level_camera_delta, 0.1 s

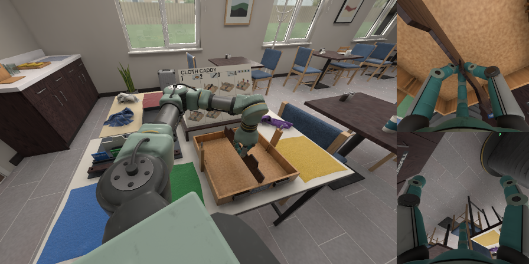R 479 305 -265, 0 100 0, -53 0 85, 142, tips 0 -82 147, 71 41 147, -71 41 147. L 197 465 406, 6 100 4, 96 -7 26, 2, tips 0 11 146, 4 -6 146, -7 -6 145. Base. Head 58 40. Camera 546, 0 64 76, 100 0 0

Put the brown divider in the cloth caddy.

R500500500500500500500 L500510500500500500510t500481488i480515483m520513485 B500500500
